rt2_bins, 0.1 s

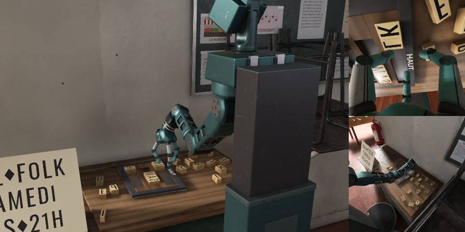R 621 -38 73, -11 0 -99, -69 -72 7, 64, tips 0 -41 152, 35 20 152, -34 20 152. Base. Camera -847 669 765, 86 -43 -28, -45 -89 1

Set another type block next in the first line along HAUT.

0 114 112 128 126 128 112 137 128 128 128 128 128 128 128 128 128 128 128 128
